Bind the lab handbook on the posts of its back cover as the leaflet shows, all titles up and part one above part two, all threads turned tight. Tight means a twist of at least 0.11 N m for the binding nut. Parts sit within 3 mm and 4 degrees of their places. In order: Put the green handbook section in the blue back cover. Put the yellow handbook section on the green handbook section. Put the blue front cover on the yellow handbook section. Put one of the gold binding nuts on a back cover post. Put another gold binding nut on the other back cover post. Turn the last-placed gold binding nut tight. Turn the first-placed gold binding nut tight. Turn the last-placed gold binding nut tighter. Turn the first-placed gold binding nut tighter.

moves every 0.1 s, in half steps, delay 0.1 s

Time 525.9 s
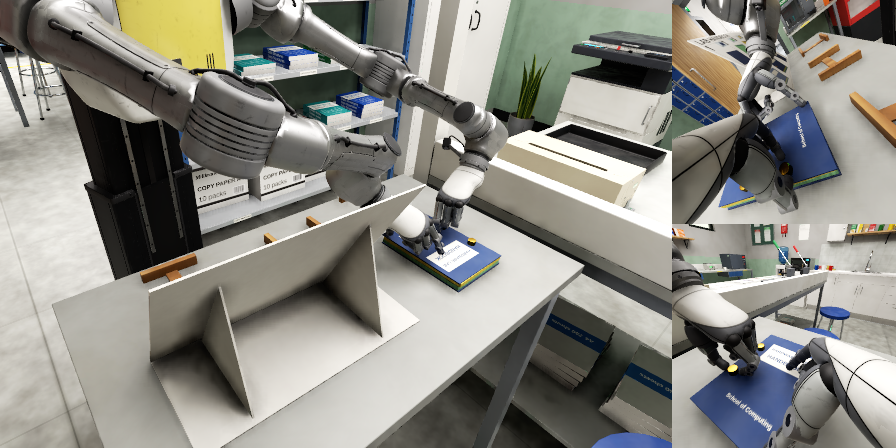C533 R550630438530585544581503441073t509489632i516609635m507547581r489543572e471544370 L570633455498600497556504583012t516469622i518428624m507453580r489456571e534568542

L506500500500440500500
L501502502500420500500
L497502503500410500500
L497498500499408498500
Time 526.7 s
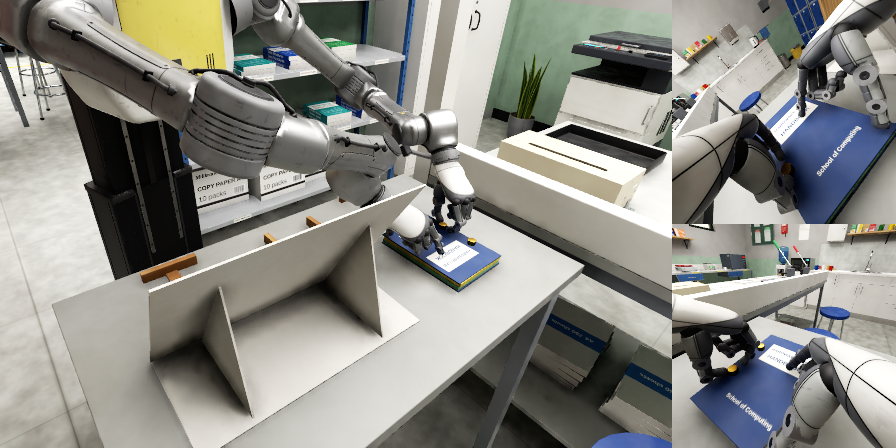C533 R550630438530585544581503441073t509489632i516609635m507547581r489543572e471544370 L571633455500600497452503588012t516469622i518429624m507453580r489456571e518581556

L499500498500442497500t500501500i501505500
L497502497500476497500t500501500i500505500
Li500505500
Li500505500
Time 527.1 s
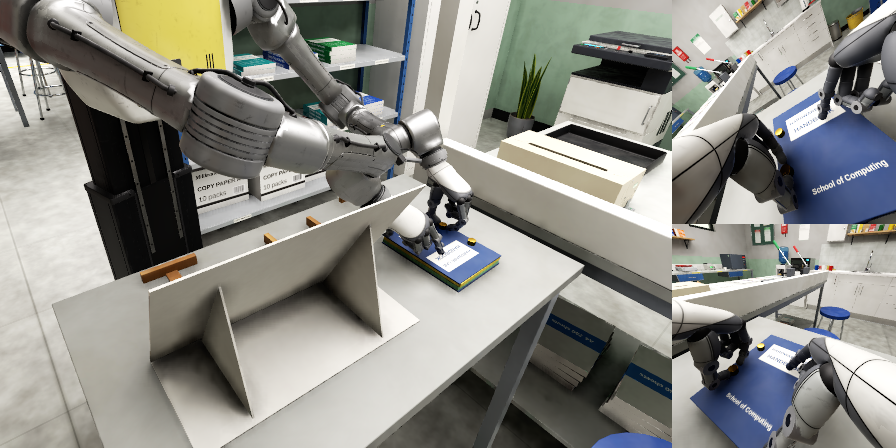C533 R550630438530585544581503441073t509489632i516609635m507547581r489543572e471544370 L571633455502600497426504567009t516470623i519436624m507453580r489456571e508594550

L500500500i500505500
Li501505500
Lt501491498i502507496m500500499r500500499
L500500500502506499500t502483494i503514491m500500497r500500497
L499500498502538499500t502476491i504520486m500500496
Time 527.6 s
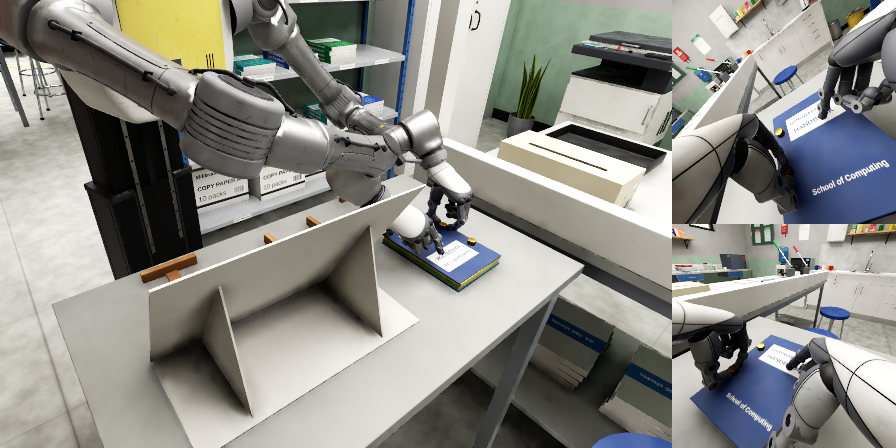C533 R550630438530585544581503441073t509489632i516609635m507547581r489543572e471544370 L571633455502600497426504567006t516469622i520439624m507453579r489456571e508594550

L499500498500572500500t502478492r500500497
L502498499498588501500t502478492i504519488m500500497r500500497e577400534
L503498500500592503500t502478492i504519489m500500497r500500497
L503498500501592502500t502478492m500500497r500500497e577408489
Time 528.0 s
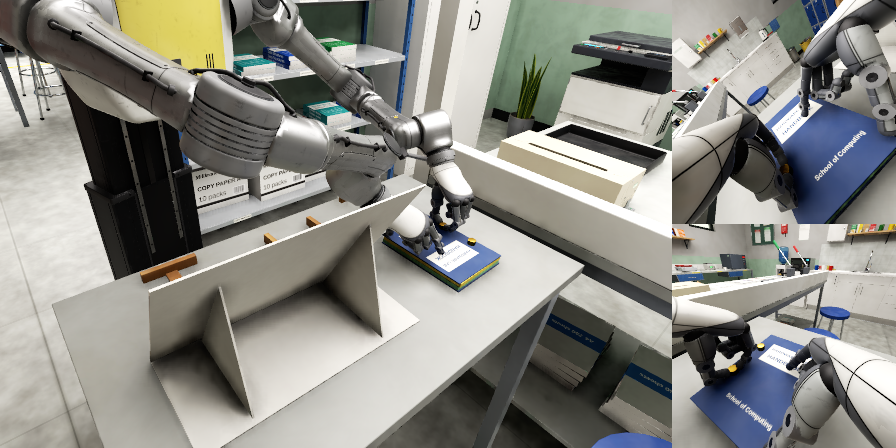C533 R550630438530585544581503441073t509489632i516609635m507547581r489543572e471544370 L570633455502600497459503591005t517468622i520440623m507453576r489456567e518581556

L504498502498592501500t502478492m500500497r500499497
L503498500498594501500t502478493m500500497r500499497
L504498499498590501500t502479493m500500497r500499497
L504498499500568503500t502480493m500500497
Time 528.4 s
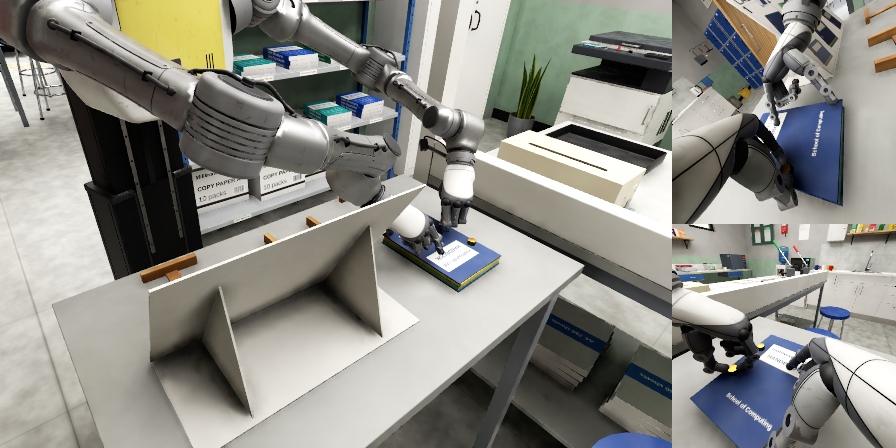C533 R550630438530585544581503441073t509489632i516610635m507547581r489543572e471544370 L570633455500600497531503595004t517466622i519439623m507453571r489455563e534566548

L504498499500540503500t502480493m500499497r500499498
L506498500501524502500t502480492
L506498500500516500500t502480492m500499499r500498499
L506498500500510500500t502480492i505521487
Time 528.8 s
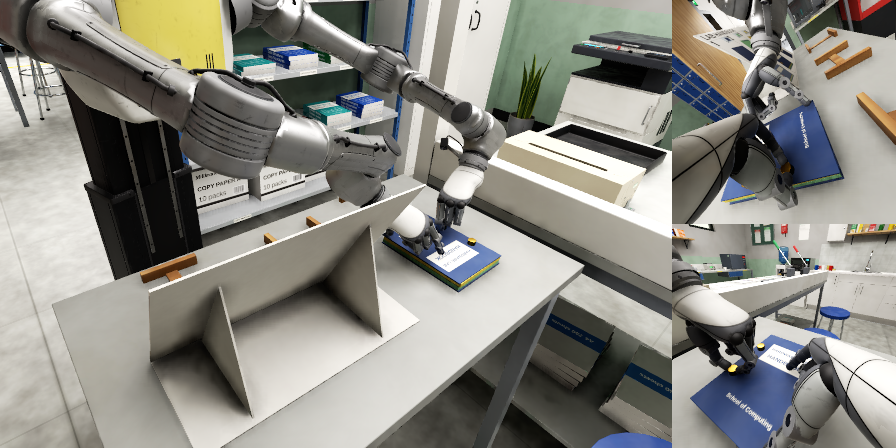C533 R550630438530585544581503441073t509489632i516610635m507547581r489543572e471544370 L570633454498600497555504583004t517466622i519439624m507452568r489454561e536565542

Lt502481493
Lt502481493
Lt501481493
R493524501 Lt501481493
Lt501481493
L500500500t501481493
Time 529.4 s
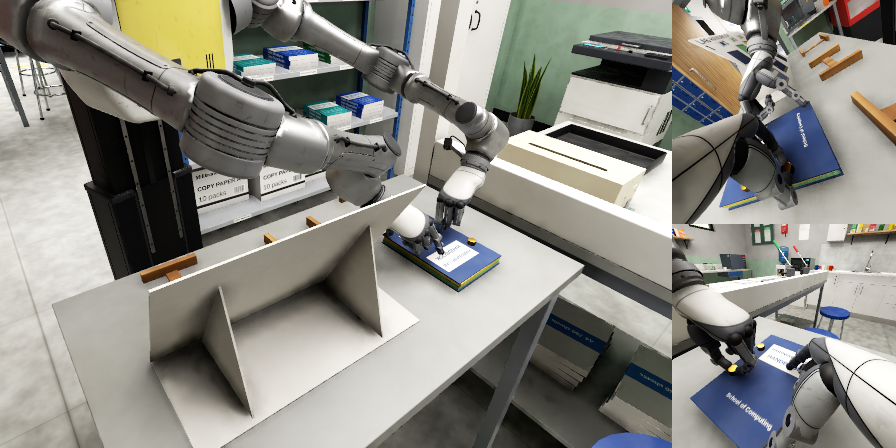C533 R550630438530585544581503441073t509489632i516610635m507547581r489543572e471544370 L570633454498600497559504581004t517466622i519439624m507452568r489453560e536565541

Lt501481493
Lt501480493
Lt501480493
L499500498t501480493
Lt501480493
L500500500t501480492
Lt501480492
L499500498t501480492i505522486
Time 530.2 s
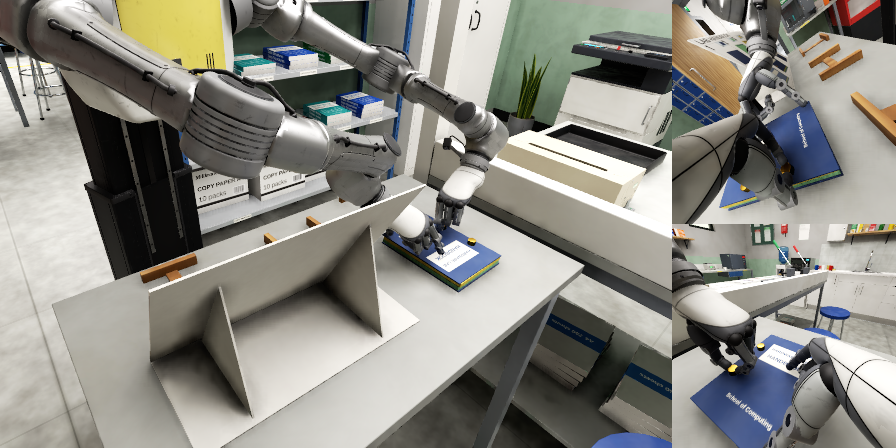C533 R550630438530585544581503441073t509489632i516610635m507547581r489543572e471544370 L570633454498600497559504581004t517466622i519439624m507452568r489453560e536565541

Lt501480493
Lt501480493
Lt501480493
Lt501484495i504518490
Lt500494498i501507497
Lt500501500i500500501
Li500499500
hold
Lt500500499i500499499
Lt500502500i500498499
Lt499505500i499494499m500501503r500501503
Lt499506500i499491499m500501506r500501505
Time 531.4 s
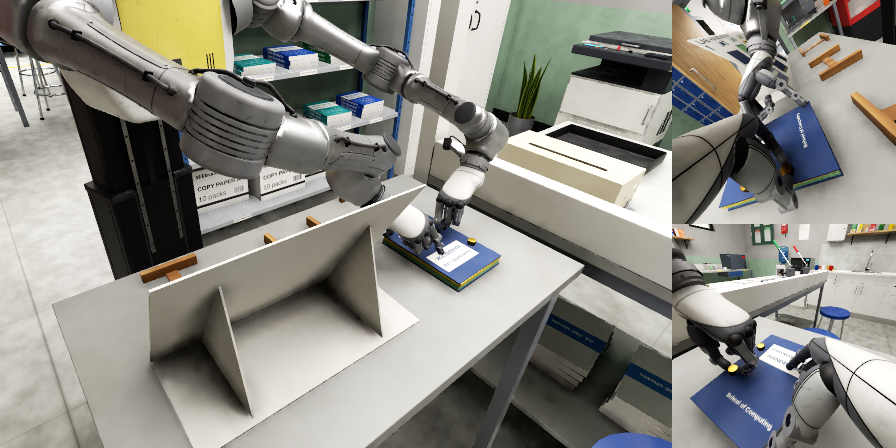C533 R550630438530585544581503441073t509489632i516610635m507547581r489543572e471544370 L570633454498600497559504581009t516469622i519436624m507452568r489453560e536565541

Lt499503500i499494500m500502508r500501506
Lt500500501m500500507r500501506
Lt500498501m499500506r500501505
Lt500497500r500502504
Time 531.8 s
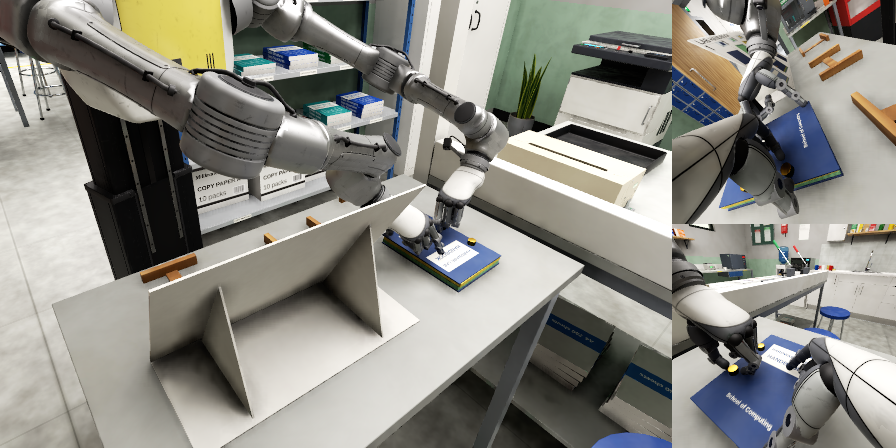C533 R550630438530585544581503441073t509489632i516610635m507547581r489543572e471544370 L570633454498600497559504581016t516473622i518429623m507454577r489455567e536565541

Lt501497500r500502503
hold
Lm500499501
hold
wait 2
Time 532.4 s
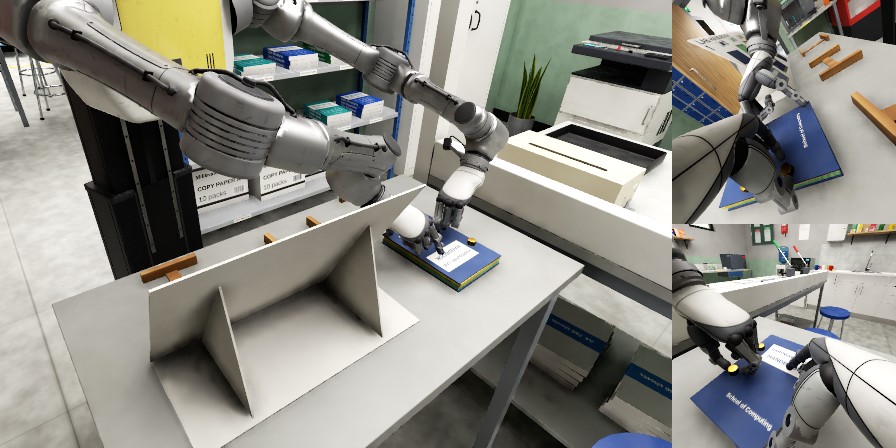C533 R550630438530585544581503441073t509489632i516610635m507547581r489543572e471544370 L570633454498600497559504581013t516470622i518428623m506453580r489457571e536565541

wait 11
L504498502500484500500
L508500503500466500500
L507500505500440500500
L504500505502420499500
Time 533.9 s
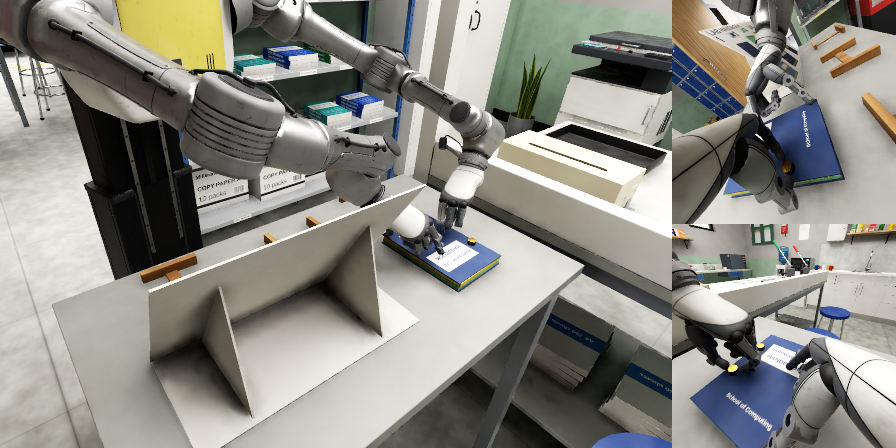C533 R550630438530585544581503441073t509489632i517609635m507547581r489543572e471544370 L571633455498600497545503589013t516470622i518428623m506453580r489457571e535565544

L500500503500410500500
L496500501499408498500
L494500500499408498500e438566532
L495500497497408497500t500498500i500501500
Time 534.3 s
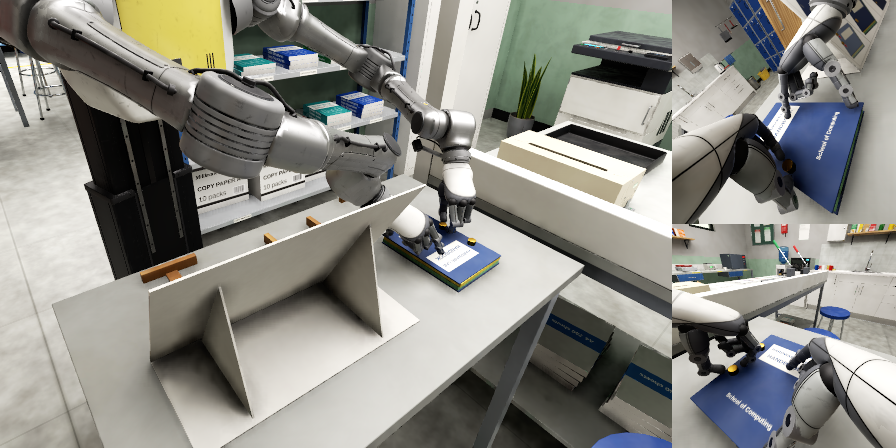C533 R550630438530585544581503441073t509489632i516610635m507547581r489543572e471544370 L571633456500600498476502597013t516470622i518428623m506453580r489457571e525572557

L497500497497406497500t501495500i501505500
L499498498499410496500t501495500
L497500500500440497500t500499500i500505500
Li500505500
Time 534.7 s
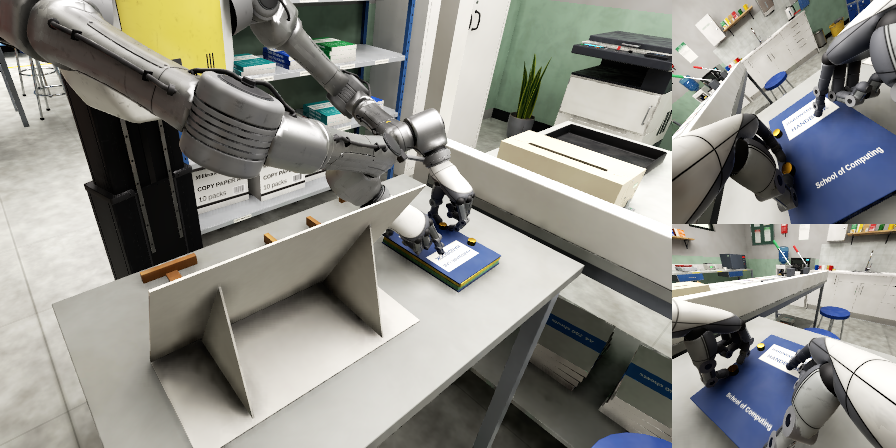C533 R550630438530585544581503441073t509489632i516610635m507547581r489543572e471544370 L571632456502600497429503570009t517468623i519432624m506453580r489457571e513587554

Lt500500499i500505500
L500500497i501505500
Li501505500
Li500505500
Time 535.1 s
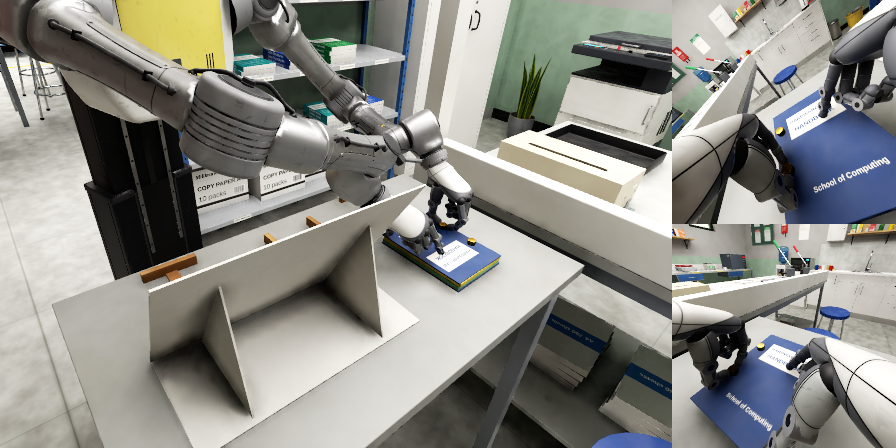C533 R550630438530585544581503441073t509489632i516610635m507547581r489543572e471544370 L571633456502600497426503567008t516469622i519437624m506453580r489457571e511590553

Li500501499
L499500498500506500500t501490497i501508495m500500499r500500499
L499500498500536500500t501482494i503515490m500500496r500500497
L499500498500570500500t502477492i504520488
L502500499500590500500t502478492m500500497r500500497
